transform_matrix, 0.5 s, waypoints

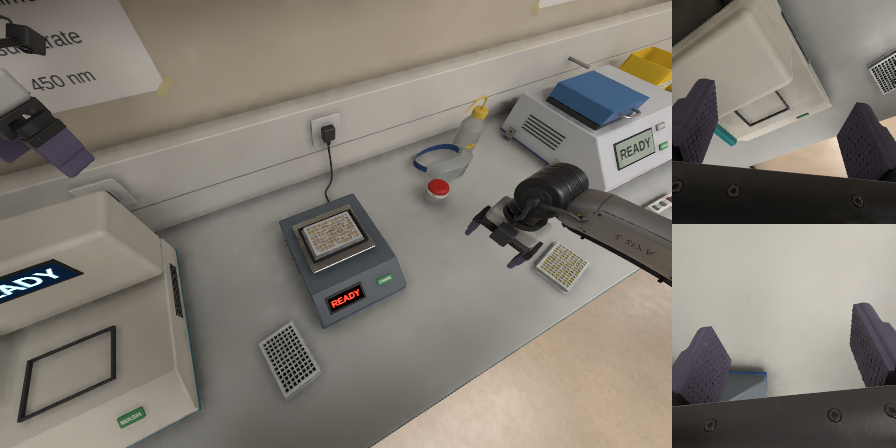R 580 -242 123, 0 0 -100, -58 -81 0, 94. L 378 463 380, 0 0 -100, 0 -100 0, 94. Base. Camera 228 19 610, 53 15 -84, 27 -96 0
right matrix: 0.814 -0.581 -0.002 0.580 -0.581 -0.814 0.001 -0.242 -0.003 0.001 -1.000 0.123; gripper: 0.094
left matrix: 1.000 0.001 0.001 0.378 0.001 -1.000 -0.001 0.463 0.001 0.001 -1.000 0.380; gripper: 0.094
base: 0.000 0.000 0.000

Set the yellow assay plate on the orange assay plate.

right matrix: 0.879 -0.477 -0.002 0.608 -0.477 -0.879 -0.005 -0.436 0.001 0.005 -1.000 0.073
left matrix: 1.000 0.001 0.000 0.378 0.001 -1.000 0.000 0.463 0.000 0.000 -1.000 0.380
